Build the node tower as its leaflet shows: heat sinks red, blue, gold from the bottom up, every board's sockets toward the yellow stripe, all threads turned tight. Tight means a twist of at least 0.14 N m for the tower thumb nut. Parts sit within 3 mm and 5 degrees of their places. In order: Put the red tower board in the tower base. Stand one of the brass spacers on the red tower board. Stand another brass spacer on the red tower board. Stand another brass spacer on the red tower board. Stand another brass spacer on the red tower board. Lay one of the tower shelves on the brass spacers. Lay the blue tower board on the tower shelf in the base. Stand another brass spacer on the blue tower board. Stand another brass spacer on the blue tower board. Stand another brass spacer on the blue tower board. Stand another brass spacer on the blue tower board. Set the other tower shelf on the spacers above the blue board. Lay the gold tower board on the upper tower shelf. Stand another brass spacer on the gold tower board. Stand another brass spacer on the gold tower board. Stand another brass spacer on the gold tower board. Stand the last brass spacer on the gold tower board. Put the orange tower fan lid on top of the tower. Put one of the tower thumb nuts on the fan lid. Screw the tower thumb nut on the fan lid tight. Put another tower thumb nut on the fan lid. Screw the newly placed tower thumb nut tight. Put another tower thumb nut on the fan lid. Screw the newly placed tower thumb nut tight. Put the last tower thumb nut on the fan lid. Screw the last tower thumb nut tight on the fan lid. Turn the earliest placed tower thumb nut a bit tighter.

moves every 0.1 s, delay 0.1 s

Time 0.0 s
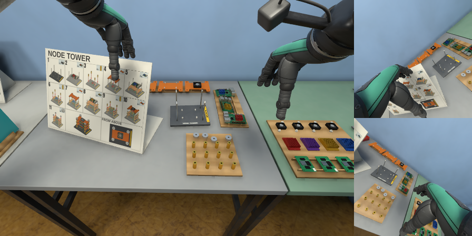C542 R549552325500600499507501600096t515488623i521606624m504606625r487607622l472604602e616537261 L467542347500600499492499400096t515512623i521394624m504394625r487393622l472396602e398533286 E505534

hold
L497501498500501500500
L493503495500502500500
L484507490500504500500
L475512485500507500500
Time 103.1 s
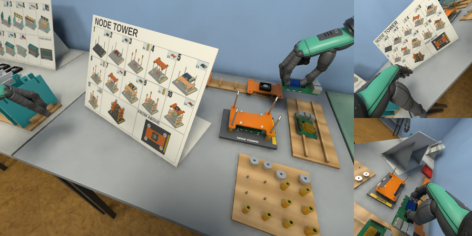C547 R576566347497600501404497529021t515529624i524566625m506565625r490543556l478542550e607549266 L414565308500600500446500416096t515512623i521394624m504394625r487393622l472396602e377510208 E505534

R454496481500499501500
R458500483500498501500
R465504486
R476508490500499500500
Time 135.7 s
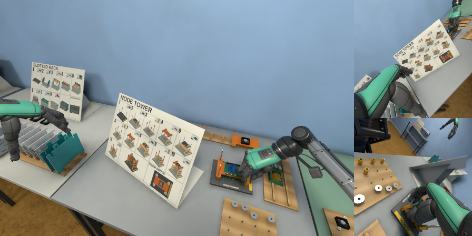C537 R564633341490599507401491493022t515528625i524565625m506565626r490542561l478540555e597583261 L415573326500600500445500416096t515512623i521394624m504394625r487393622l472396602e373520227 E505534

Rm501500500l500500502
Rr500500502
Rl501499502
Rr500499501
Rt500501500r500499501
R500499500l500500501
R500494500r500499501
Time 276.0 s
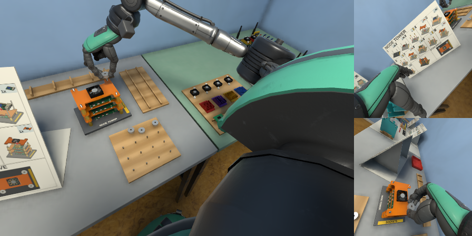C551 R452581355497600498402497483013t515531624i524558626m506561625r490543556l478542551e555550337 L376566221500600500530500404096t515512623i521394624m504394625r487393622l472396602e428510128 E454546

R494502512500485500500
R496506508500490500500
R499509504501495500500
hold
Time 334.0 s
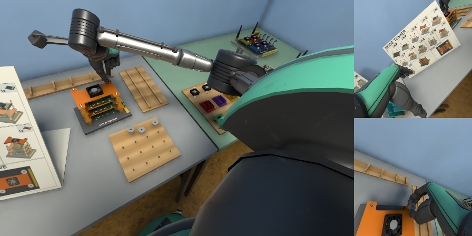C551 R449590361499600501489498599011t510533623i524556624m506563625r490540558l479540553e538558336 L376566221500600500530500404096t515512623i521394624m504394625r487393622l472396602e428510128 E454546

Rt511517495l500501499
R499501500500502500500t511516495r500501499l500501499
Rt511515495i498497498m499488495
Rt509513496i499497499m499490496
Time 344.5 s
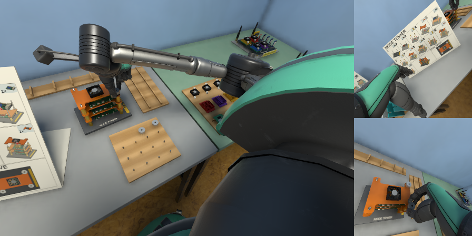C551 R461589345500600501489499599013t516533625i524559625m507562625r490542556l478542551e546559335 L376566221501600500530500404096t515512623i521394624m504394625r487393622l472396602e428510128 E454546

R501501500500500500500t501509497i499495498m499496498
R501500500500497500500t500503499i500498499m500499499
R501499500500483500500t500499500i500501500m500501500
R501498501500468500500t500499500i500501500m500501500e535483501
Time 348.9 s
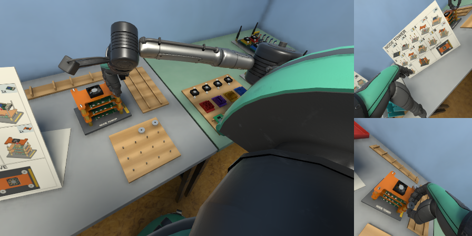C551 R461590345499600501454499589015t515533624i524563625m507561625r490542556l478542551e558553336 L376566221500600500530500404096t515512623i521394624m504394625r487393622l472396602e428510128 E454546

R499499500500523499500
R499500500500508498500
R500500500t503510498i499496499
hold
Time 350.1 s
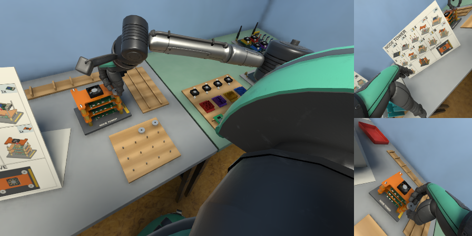C551 R461588345500600501420499560020t515529624i524565625m506564625r490543556l478542551e567548334 L376566221500600500530500404096t515512623i521394624m504394625r487393622l472396602e428510128 E454546

R500498501499452501500t500498500i500502500r500498506l500498505e502492501
R500499501499451501500t501498500r500499504l500499504
R500499501499449500500r500497504l501499506
R500500501499448500500r500498504
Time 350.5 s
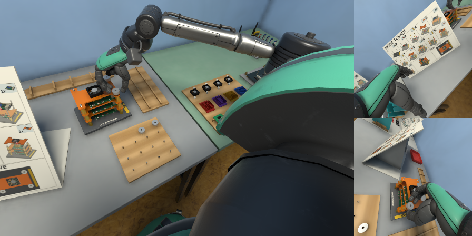C551 R462588345499600500400499492025t515527624i523567625m506568625r490542560l478540554e568545334 L376566221500600500530500404096t515512623i521394624m504394625r487393622l472396602e428510128 E454546

R500501501499446500500t500499500m501500500l501499504
R499502500499445500500l500500502
R499502500499445500500r500500502
R499502499499449500500
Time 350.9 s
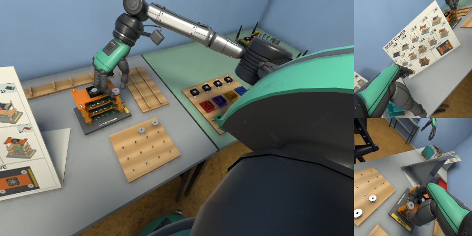C551 R462588346499600498435498424027t515526624i523567625m506568625r490539564l479539559e552551337 L376566221500600500530500404096t515512623i521394624m504394625r487393622l472396602e428510128 E454546

R499502499500455499500r500501501
R500501500501468499500r500501501
hold
hold
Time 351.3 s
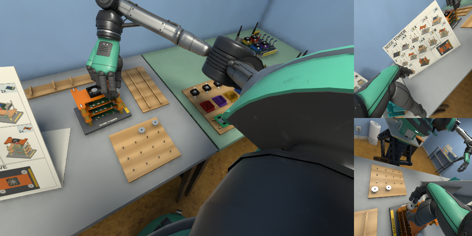C551 R461589346499600497493497400027t515526624i523567625m507568625r490540566l478539559e534552338 L376566221500600500530500404096t515512623i521394624m504394625r487393622l472396602e428510128 E454546

R501500500500500499500
hold
Rt500502500i500499500m500497500
R499500500t500504500i500497500m500495500
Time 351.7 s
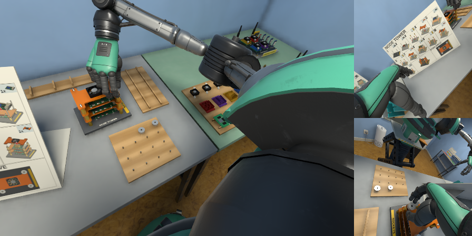C551 R461589346500600497496497400027t515526624i523567625m507568625r490540566l478539559e532552338 L376566221500600500530500404096t515512623i521394624m504394625r487393622l472396602e428510128 E454546

Rm500495500
Rt500504500i500497500
R500500500500504500500t500503500i500497500m500498500
R501500500501518500500t500501500i500499501m500499500e519499502
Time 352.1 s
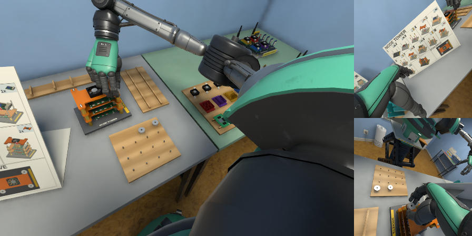C551 R461589346501600497495497400019t515530624i523564625m507563625r490540566l478539559e532552338 L376566221500600500530500404096t515512623i521394624m504394625r487393622l472396602e428510128 E454546

R501500500501534500500t500503499i500501500m499498499r500500499
R502500500500545500500t500507498i500499499m499496498r500500497l501500497
R502500500500552501500t501509497i499497498m499494497
R501500500500554501500m500495498r500500497e555491493
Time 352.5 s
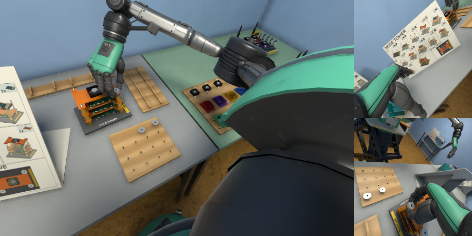C551 R461589346500600498454498411016t515532624i524564625m506562625r490540565l479539559e544552338 L376566221501600500530500404096t515512623i521394624m504394625r487393622l472396602e428510128 E454546

R501499499500554501500i499496499m500494498r500500497l501500498
R500499499501553501500l501500498
R500499499501551501500r500500497l500500498
R500499499500549501500r500500497l500500498
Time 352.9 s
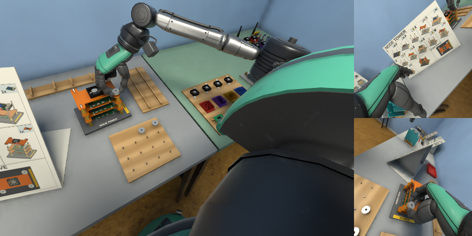C551 R461590346499600499405499469014t515533623i523563624m506561625r490540561l479539555e564548335 L376566221500600500530500405096t515512623i521394624m504394625r487393622l472396602e428510128 E454546

R500500499500548501500l500500498
R500500499500549501500r500501497l500501498
R499500499500550501500
R499500499500552500500
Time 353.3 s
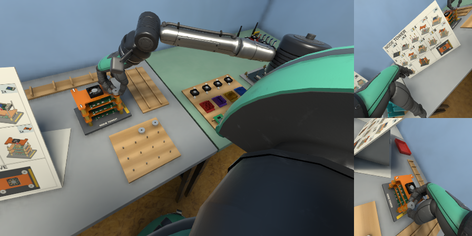C551 R461590345499600500408499539014t515533623i523563624m506561625r490540558l479540553e570545333 L376566221500600500530500404096t515512623i521394624m504394625r487393622l472396602e428510128 E454546

R499499500500554500500t500508498r499501499l500501499
R499499500501552500500
R499499499501547499500
R499499499500534499500t501509498m500496499r500502499l500501499
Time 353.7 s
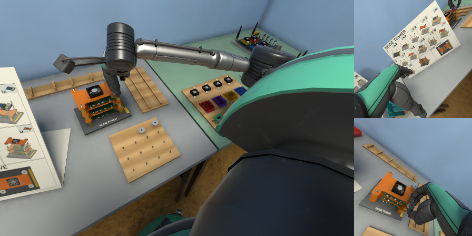C551 R461590345499600501460498592014t514532623i523562624m506560625r490541557l478541551e556554336 L376566221500600500530500404096t515512623i521394624m504394625r487393622l472396602e428510128 E454546

R499500499500516499500
hold
hold
Rt503505499i500498500m500496499
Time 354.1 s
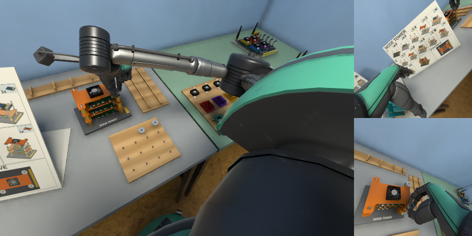C551 R461590345500600502490498599014t513533623i523562624m506561625r490543556l478542551e546559335 L376566221500600500530500404096t515512623i521394624m504394625r487393622l472396602e428510128 E454546

R500499500500491500500t501502500i500499500m500498500
R500498500500476500500t499500500i500499500m500499500
R501497501499461500500t500499500i500501500m500501500
R501497500499451499500i500502500m500502500
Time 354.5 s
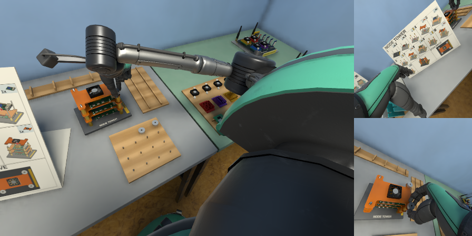C551 R461589345500600502474498597016t514531624i523563625m506561626r490543556l478542551e551557336 L376566221501600500530500405096t515512623i521394624m504394625r487393622l472396602e428510128 E454546

R501496500500447500500t500499500i500503500m500503500
R501497500500446500500t499498500i500503500m500503500
R501498501499447501500t499498499i500501499m500502499
R501498502499448501500t500497500i500501500m500504499r500498504l500498503
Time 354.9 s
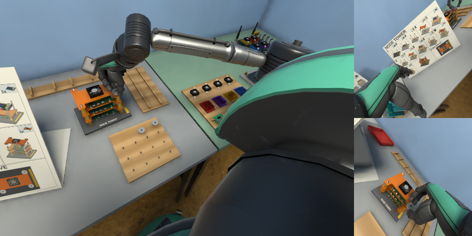C551 R461588345500600501415499553020t514530624i523566625m506564626r490543556l478542551e567548334 L376566221500600500530500405096t515512623i521394624m504394625r487393622l472396602e428510128 E454546

R501499502499449501500t501497500l500499503e495496503
R500499502499449500500i500502501r500498507l501498506
R500500501499449500500l501499503
R499501500499447500500r500500504
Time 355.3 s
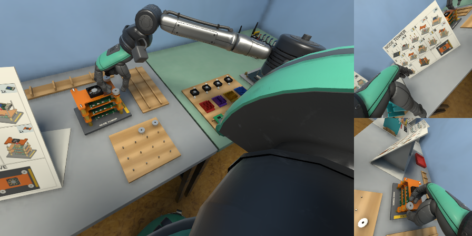C551 R462588346499600500402499481026t514526624i523567625m506568625r490541560l478540554e567546335 L376566221500600500530500404096t515512623i521394624m504394625r487393622l472396602e428510128 E454546

R499501500499446500500r500500502l500500502
R499502500499445500500r500500502
R500503500499447500500r500500502
R499502499500452499500l500500502
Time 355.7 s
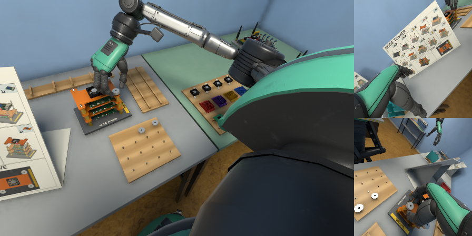C551 R461588346499600498444498417027t514526624i523568625m506568625r490541565l478540557e548552338 L376566221500600500530500404096t515512623i521394624m504394625r487393622l472396602e428510128 E454546

R499502499501461499500e462491502
R500501500500478499500
hold
hold
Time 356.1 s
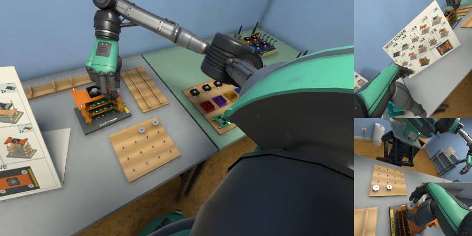C551 R461589346500600497495497400027t514526624i523568625m506568625r490541566l478540559e533550338 L376566221501600500530500404096t515512623i521394624m504394625r487393622l472396602e428510128 E454546

hold
hold
Rt501502500i500497500m500497500
Rt501503500i500496500m500496500
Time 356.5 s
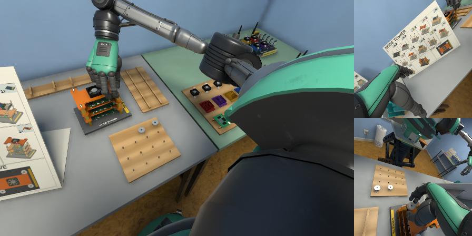C551 R461589346500600497496497400027t514526624i523568625m506568625r490541566l478540559e532550338 L376566221500600500530500404096t515512623i521394624m504394625r487393622l472396602e428510128 E454546

R500499500501501500500i500496500m500496500
R500499500501504500500t500503500i500496500m500496500
R501500500500517500500
R501500500500532500500t500503500
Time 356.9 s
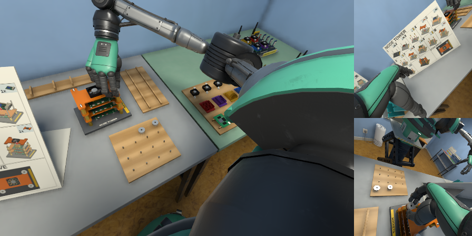C551 R461589346500600498493498400019t515529624i523563625m506564625r490541566l478540559e533550338 L376566221500600500530500404096t515512623i521394624m504394625r487393622l472396602e428510128 E454546

R502500500500544500500t500501500
R502500500500551500500t501504499i500497499m500498499r500500498l501500499e553497496
R501500500500554501500t501508497i499495498m500496498r500500497l501500497
R500500500501554501500
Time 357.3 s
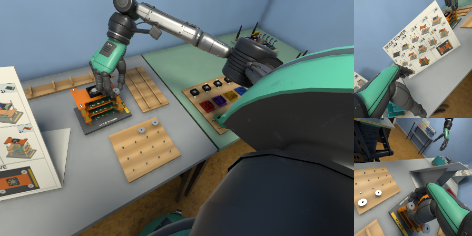C551 R461589346500600498439498421017t515531624i524562625m506563625r490541566l478540559e550551338 L376566221501600500530500404096t515512623i521394624m504394625r487393622l472396602e428510128 E454546

R500500500501552501500t501508498i499494498m500495498r500500497l501500497
R500500500500550501500r500500497
R500500500500549501500l500500498
R500500500500548501500i499494499m500496499r500500497l500500498
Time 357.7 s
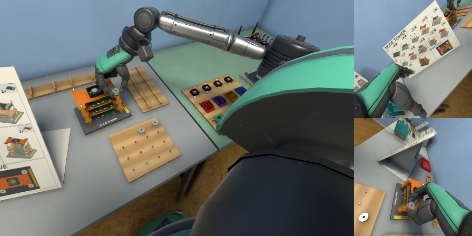C551 R461589345499600499401499486015t515532623i524562625m506561624r490541562l479540556e567546334 L376566221501600500530500404096t515512623i521394624m504394625r487393622l472396602e428510128 E454546

R500500500500549500500l500500498
R499500500500551500500
R499500500501552500500t501508498r500501498l500501498
R499500500501554501500
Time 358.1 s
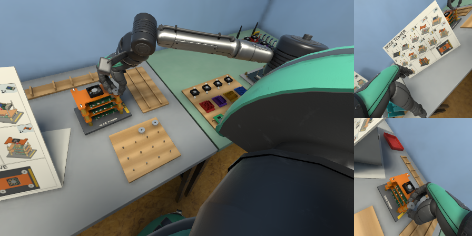C551 R461589345499600500416499554015t515532623i524561625m506562625r490540559l479540553e568546334 L376566221500600500530500404096t515512623i521394624m504394625r487393622l472396602e428510128 E454546

R499500500500552500500
R499500500500547500500r499501498l500501499
R500500500500535499500
R500500499500518499500t502508498i499496499r500501499e479505501
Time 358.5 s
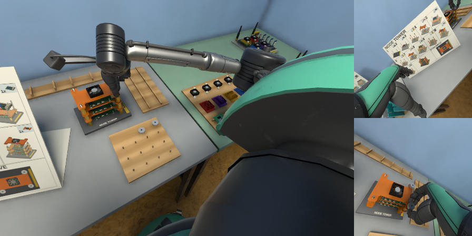C551 R461589345499600501474499597015t514531624i524561625m506561625r490541557l478541552e551556336 L376566221500600500530500404096t515512623i521394624m504394625r487393622l472396602e428510128 E454546

Rt502506499i499497499m500497499r500501499
R501500500500501499500t502504499i499498499m500498499r500501500
Rr500500501l500500501
Ri499497499
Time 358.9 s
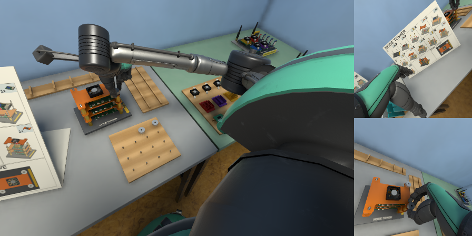C551 R461589345500600502490498599015t515531624i524561625m506562625r490542556l478542551e546557336 L376566221500600500530500404096t515512623i521394624m504394625r487393622l472396602e428510128 E454546

R500499500500492500500t500502500i500498500m500499500
R500498500500476500500t500501500i500499500m500499500r500500499l500500499
R501498500500462500500t500499500i500501500m500501500
R502497500500452500500t500499500i500502500m500502500
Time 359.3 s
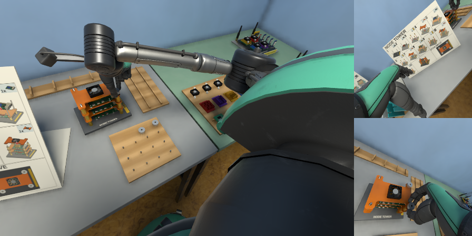C551 R461589345500600502475498597016t515531624i524562626m506562625r490542557l478542552e551556336 L376566221501600500530500404096t515512623i521394624m504394625r487393622l472396602e428510128 E454546

R501496500499448500500t500498500i500503500m500503500
R501497500499447500500t500497500i500503500m500503500
R501497501499448501500i500504500m500504500l501500501
R500498502499450501500t500498500r500499502
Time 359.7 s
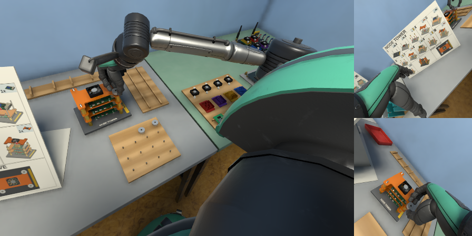C551 R461588345500600500417500555021t515529624i524565626m506565625r490542556l478542551e567547334 L376566221500600500530500404096t515512623i521394624m504394625r487393622l472396602e428510128 E454546

R500498502499452501500r500499506l501498505
R500499501499451501500t500499500r500499505l500499503e487502505
R500500501499449501500t500499500l501497504
R499500501499447501500r500500502l501498503
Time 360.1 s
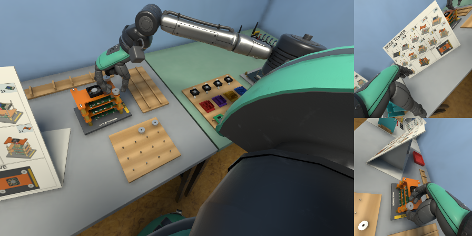C551 R462588345499600499401499487026t515527624i524568626m506568625r490541561l478540555e567546334 L376566221500600500530500404096t515512623i521394624m504394625r487393622l472396602e428510128 E454546

R499501500500446501500r500500502
R499502500500446500500r500500502l500500502
R499502500500446499500r500500502
R499502500500450499500r500500502
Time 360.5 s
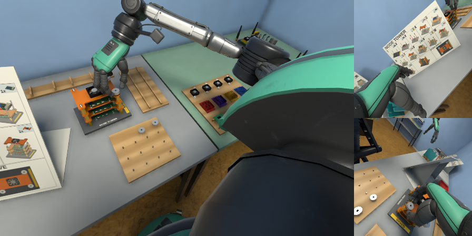C551 R461588346499600498439498421027t515526624i524568626m506568625r490541563l479538558e550551338 L376566221500600500530500404096t515512623i521394624m504394625r487393622l472396602e428510128 E454546

R499502500500457500500r500500502l500501501
R500501500500473499500
hold
R501500500l500500501
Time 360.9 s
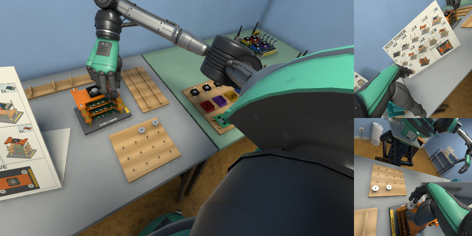C551 R461589346500600497495497400027t515526624i524568626m506568625r490541566l479539559e533551338 L376566221500600500530500404096t515512623i521394624m504394625r487393622l472396602e428510128 E454546

hold
hold
hold
Rt500504500i500494500m500495500
hold
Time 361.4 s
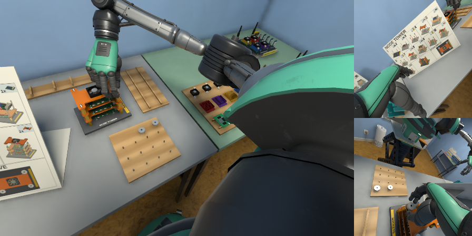C551 R461589346500600497496497400026t515526624i524567626m506568625r490541566l478539560e532551338 L376566221500600500530500405096t515512623i521394624m504394625r487393622l472396602e428510128 E454546

Rm500495500
R500500500500503500500m501500500
R501501500500517500500t500503499i499497499m500498499l501500499e518499501
R501501500501532500500t501507498i499495498m500496498r500500497l501500497
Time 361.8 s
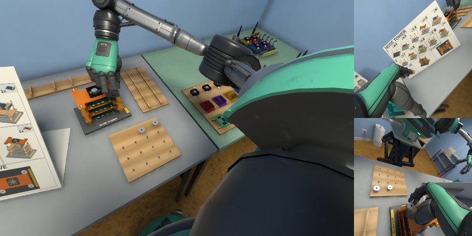C551 R461589346500600497491497400018t515530624i524562626m507563625r490541566l478539560e532552338 L376566221500600500530500404096t515512623i521394624m504394625r487393622l472396602e428510128 E454546

R501500500501544500500t501509498i499494498
R501500500500551501500t501508498m500495498r500500497l501500497
R501500500500555501500r500500497l501500497
R501500500500555501500e552486492
